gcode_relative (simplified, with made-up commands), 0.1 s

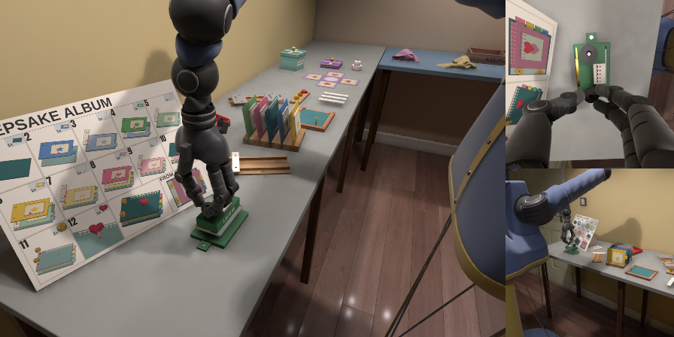R 610 118 94, 0 0 -100, -99 10 0, 15, tips 0 -20 176, 15 18 177, -15 17 178. Base. Camera 303 552 509, 36 -77 -54, -90 -43 1

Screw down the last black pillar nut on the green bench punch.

G91 G1 X-0.9 Y0.5 Z-0.8 A-0.4 B0.0 C-10.1 S0.4
